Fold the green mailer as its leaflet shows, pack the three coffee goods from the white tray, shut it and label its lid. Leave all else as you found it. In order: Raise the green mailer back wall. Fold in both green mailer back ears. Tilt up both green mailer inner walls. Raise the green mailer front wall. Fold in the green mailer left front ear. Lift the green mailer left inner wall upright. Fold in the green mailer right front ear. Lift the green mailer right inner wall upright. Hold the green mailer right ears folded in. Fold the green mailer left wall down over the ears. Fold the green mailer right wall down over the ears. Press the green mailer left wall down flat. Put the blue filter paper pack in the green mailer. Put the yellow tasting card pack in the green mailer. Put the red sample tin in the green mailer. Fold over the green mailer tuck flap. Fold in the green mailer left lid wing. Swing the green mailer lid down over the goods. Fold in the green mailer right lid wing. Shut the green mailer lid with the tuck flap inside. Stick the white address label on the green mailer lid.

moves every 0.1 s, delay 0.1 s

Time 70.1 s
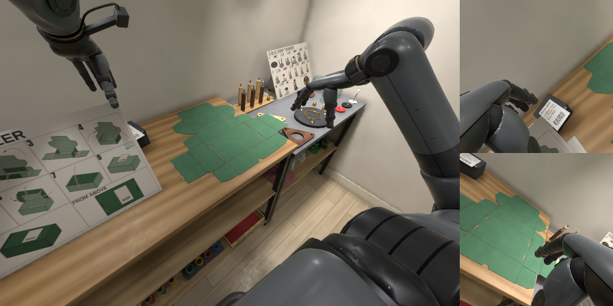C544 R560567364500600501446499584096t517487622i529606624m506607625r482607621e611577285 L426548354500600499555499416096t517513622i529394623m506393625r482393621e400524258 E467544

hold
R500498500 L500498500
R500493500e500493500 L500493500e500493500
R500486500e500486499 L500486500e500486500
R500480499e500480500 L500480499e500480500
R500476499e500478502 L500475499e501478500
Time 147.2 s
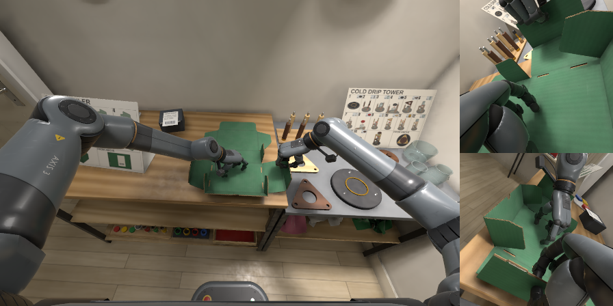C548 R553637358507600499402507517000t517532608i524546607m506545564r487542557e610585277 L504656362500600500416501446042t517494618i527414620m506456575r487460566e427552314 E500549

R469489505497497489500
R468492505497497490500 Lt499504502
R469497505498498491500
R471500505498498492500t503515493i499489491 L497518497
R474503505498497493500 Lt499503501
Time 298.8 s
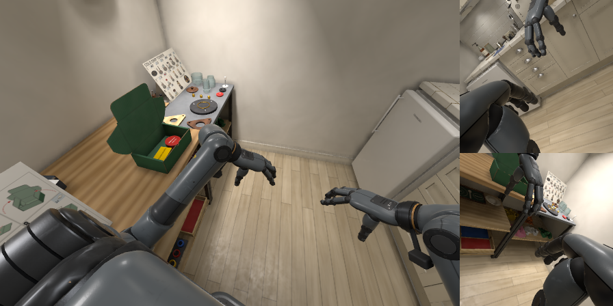C545 R581618308493599512448486584096t517487622i529606623m506607625r482608621e599609201 L521622340514599500401514497096t517513622i529394623m506393625r482393621e438621286 E529545

R500484500e500483500 L500483500e501483499
R500479500e500478500 L500479500e500478499
R499480499e499480499 L500481500e499479499
R500486500e499486499 L500487500e499485499
R500495500 L500495500
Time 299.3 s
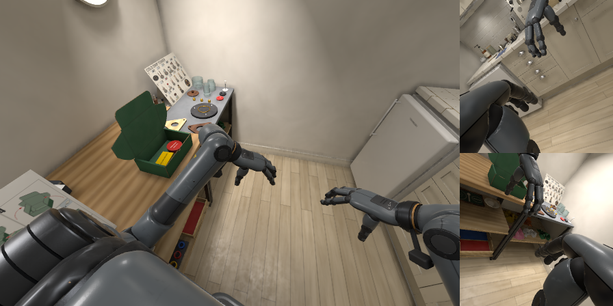C545 R581618308493599512448486584096t517487622i529606623m506607625r482608621e599609201 L521622340514599501401514497096t517513622i529394623m506393625r482393621e438621286 E529545

hold
hold
hold
R500499500
hold
hold
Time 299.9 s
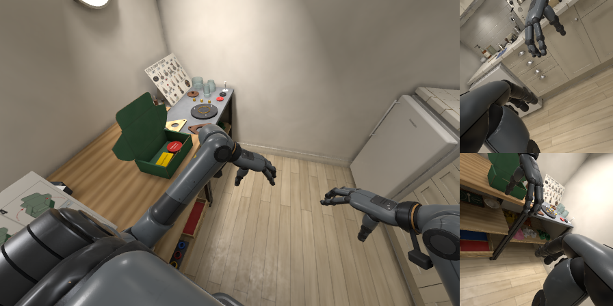C545 R581618308493599512448486584096t517487622i529606623m506607625r482608621e599609201 L521622340513599501401514497096t517513622i529394623m506393625r482393621e438621286 E529545

B502500499
B508500498
B516500495
B524500492
B531500490
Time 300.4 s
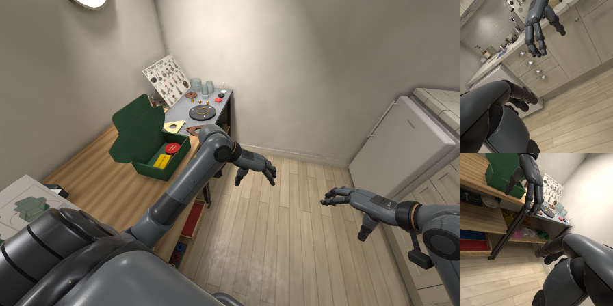C544 R581618308493599512448486584096t517487622i529606623m506607625r482608621e599609201 L521622340514599501401514497096t517513622i529394623m506393625r482393621e438621287 E529545

B538500488
B544499486
B550499484
B555499484
B560499483
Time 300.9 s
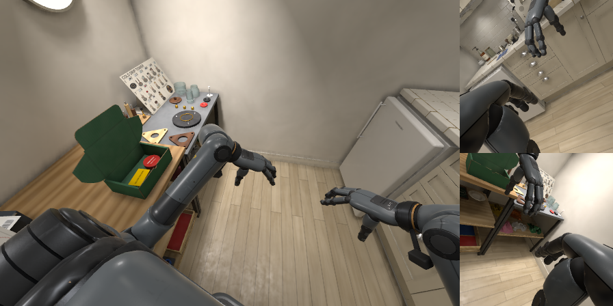C544 R581618308493599512448486584096t517487622i529606623m506607625r482608621e599609201 L521622340514599501401514497096t517513622i529394623m506393625r482393621e438621287 E529545

B564499481
B567499480
B570499479
B571498478
R501500500 B572498478
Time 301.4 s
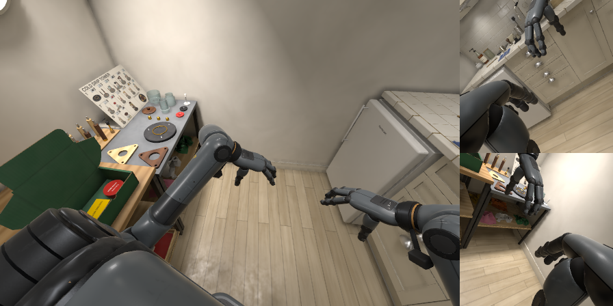C545 R581618308493599512448487584096t517487622i529606623m506607625r482608621e599609201 L521622340514599501401514497096t517513622i529394623m506393625r482393621e438621286 E529545

B572498479
B571499481
B569499481
B566499480
B563499479
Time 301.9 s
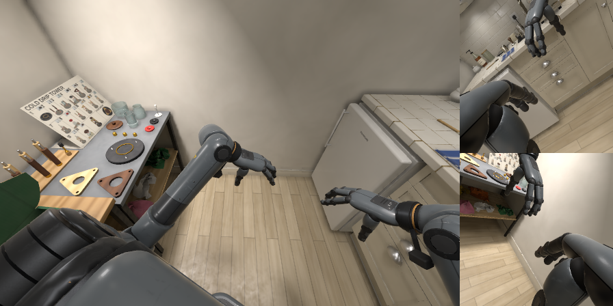C545 R581618308493599511448487585096t517487622i529606623m506607625r482608621e599609200 L521622340513599500401513497096t517513622i529394623m506393625r482393621e438621286 E529545

B559499482
B555499484
B549499486
B543499488
B536499490
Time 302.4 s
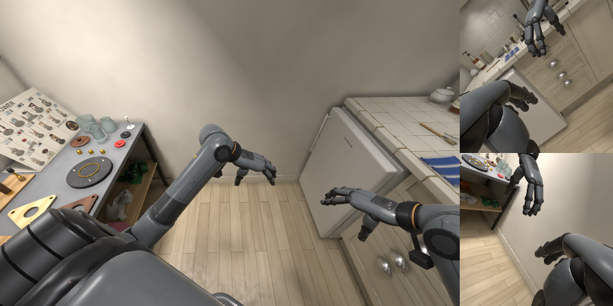C545 R581618308493599511448487585096t517487622i529606623m506607625r482608621e599609200 L521622339513599500401513497096t517513622i529394623m506393625r482393621e438621286 E529545

B529499492
B522500495
B515500497
R498499499 B507500498
B502500500
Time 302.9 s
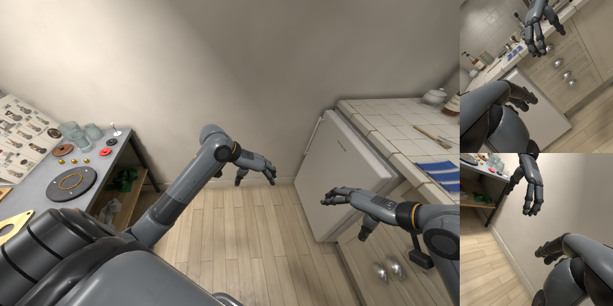C545 R581619308493599511448487585096t517487622i529606623m506607625r482608621e599609200 L521622339513599500401513497096t517513622i529394623m506393625r482393621e438621286 E529545

B500500505
B501500511
B502500517
B502500523
L499500501 B502500528
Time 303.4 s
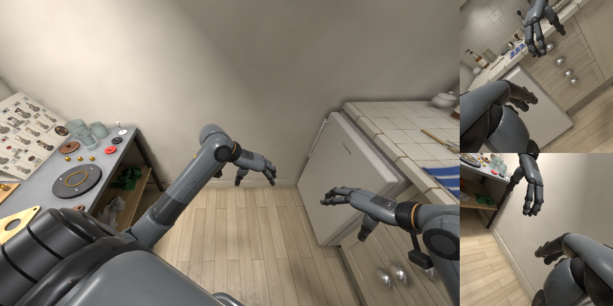C545 R580618308493599512448486584096t517487622i529606623m506607625r482608621e599609200 L521622340513599500401513497096t517513622i529394623m506393625r482393621e438621286 E529545

B503500533
B504500537
R500500501 B504500542
B504500547
L499500500 B505500552
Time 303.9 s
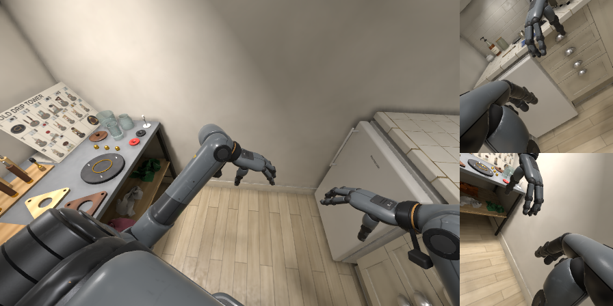C545 R580618308493599511448486584096t517487622i529606623m506607625r482608621e599609201 L521622340513599501401513497096t517513622i529394623m506393625r482393621e438621286 E529545

B506500556
R499500500 L499500500 B506500560
B506500564
B506500568
B507500571
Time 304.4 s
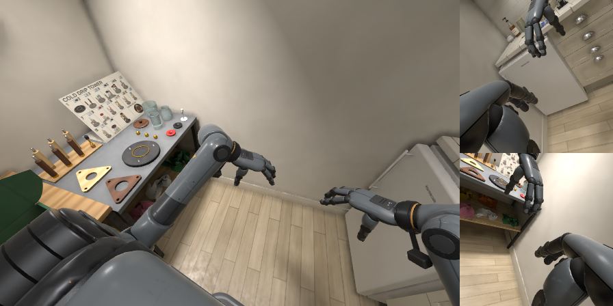C545 R580618308493599511448486584096t517487622i529606623m506607625r482608621e599609201 L521622340513599501401513497096t517513622i529394623m506393625r482393621e438621286 E529545

B507500574
B508500577
B508500580
R499500501 B508500583
L499500500 B508500585
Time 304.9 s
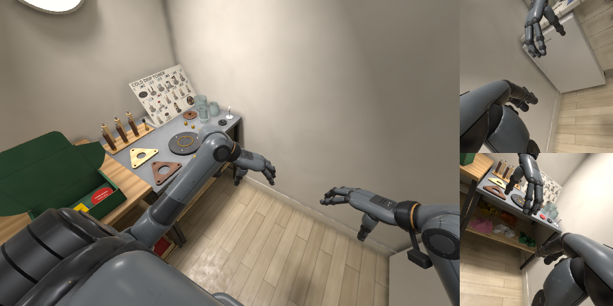C545 R580618308493599511448486584096t517487622i529606623m506607625r482608621e599609201 L521622340513599500401513497096t517513622i529394623m506393625r482393621e437621286 E529545

B508500587
B508501588
B509501589
B509501588
B509501588
